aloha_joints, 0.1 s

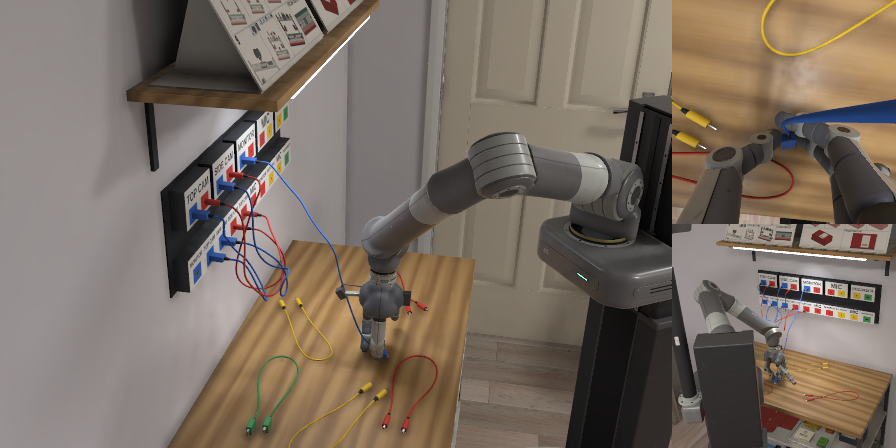R joints -24 66 -53 117 -82 -54 -130, 492 -172 812, 3 -1 -100, -48 -88 0, 14, tips 0 -14 176, 30 -2 168, 0 23 180, -30 124 157. Torso joints 827. Base. Camera 1164 1232 1852, -34 -84 -42, -93 37 1
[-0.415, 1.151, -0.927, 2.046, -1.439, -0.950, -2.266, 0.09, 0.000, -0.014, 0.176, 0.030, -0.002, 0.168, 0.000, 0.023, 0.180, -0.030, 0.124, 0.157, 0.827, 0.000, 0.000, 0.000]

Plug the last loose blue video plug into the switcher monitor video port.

[-0.415, 1.152, -0.926, 2.046, -1.438, -0.950, -2.267, 0.00, 0.000, 0.006, 0.169, 0.030, -0.004, 0.168, 0.000, 0.004, 0.173, -0.030, 0.124, 0.157, 0.827, 0.000, 0.000, 0.000]
